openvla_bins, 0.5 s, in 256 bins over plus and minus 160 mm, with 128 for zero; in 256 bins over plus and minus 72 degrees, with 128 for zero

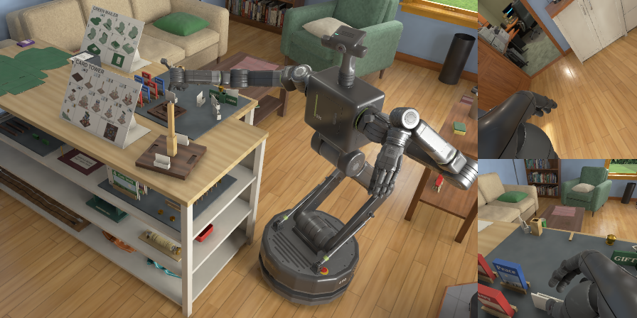R -342 -365 2249, -54 41 74, 57 -47 68, 16, tips 15 32 124, 24 62 125, 6 62 125, -10 40 66, -22 39 59. L 446 75 1425, -7 79 61, 44 -52 73, 96, tips 15 12 123, 21 -106 124, 4 -106 125, -13 -107 122, -28 -104 102. Base. Camera 1183, 7 -79 -60

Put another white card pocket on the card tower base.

126 146 141 128 128 128 42 128 128 128 128 128 128 128 128 128 128 128 128 128 128 128 128 128 128 128 128 128 255 128 128 128 128 128 128 128 128 128 128 128 128 128 128 128 128 128 128
